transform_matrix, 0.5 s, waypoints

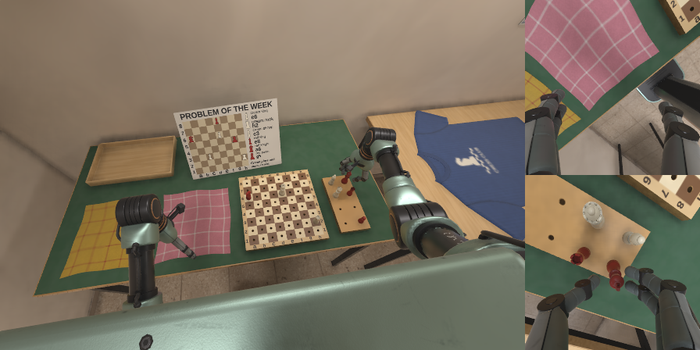R 539 -445 87, 6 4 -100, 86 50 7, 34, tips 0 -26 146, 12 25 146, -12 25 147. L 345 231 158, 0 0 -100, -72 -70 0, 126, tips 0 75 145, 12 -74 147, -12 -74 147. Base. Head -9 57. Camera 122 -12 829, 53 -8 -84, -15 -99 0
right matrix: -0.499 0.865 0.058 0.539 0.867 0.498 0.036 -0.445 0.002 0.069 -0.998 0.087; gripper: 0.034; thumb: 0.000 -0.026 0.146; index: 0.012 0.025 0.146; middle: -0.012 0.025 0.147
left matrix: 0.697 -0.717 -0.002 0.345 -0.717 -0.697 0.002 0.231 -0.003 0.000 -1.000 0.158; gripper: 0.126; thumb: 0.000 0.075 0.145; index: 0.012 -0.074 0.147; middle: -0.012 -0.074 0.147
base: 0.000 0.000 0.000
head: -0.149 0.999

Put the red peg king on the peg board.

right matrix: -0.499 0.864 0.061 0.540 0.867 0.498 0.033 -0.445 -0.002 0.070 -0.998 0.081; gripper: 0.029; thumb: 0.000 -0.021 0.144; index: 0.012 0.023 0.146; middle: -0.012 0.021 0.146
left matrix: 0.697 -0.717 -0.003 0.346 -0.717 -0.697 0.002 0.231 -0.004 0.001 -1.000 0.158
